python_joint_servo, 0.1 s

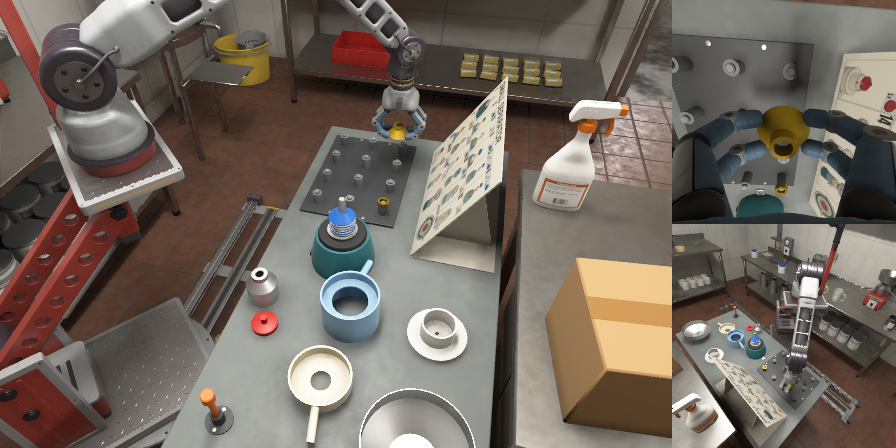R joints 12 63 74 0 43 33, 868 -149 887, 1 0 -100, 70 -71 1, 39, tips 19 -28 131, 18 27 130, -18 26 130, -18 -28 130. Torso joints 544. Base. Camera 153 -955 1625, 37 60 -71, 83 -55 -3
arm.servo_j([0.218, 1.094, 1.287, -0.003, 0.750, 0.573])
arm.gripper.move(0.039)
arm.move_thumb(0.019, -0.028, 0.131)
arm.move_index(0.018, 0.027, 0.130)
arm.move_middle(-0.018, 0.026, 0.130)
arm.move_ring(-0.018, -0.028, 0.130)
torso.move(0.544)
base.move(0.000, 0.000, 0.000)

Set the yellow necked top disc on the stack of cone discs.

arm.servo_j([0.276, 0.992, 1.456, -0.004, 0.688, 0.516])
arm.gripper.move(0.024)
arm.move_thumb(0.019, -0.026, 0.130)
arm.move_index(0.018, 0.022, 0.129)
arm.move_middle(-0.018, 0.021, 0.129)
arm.move_ring(-0.018, -0.023, 0.129)
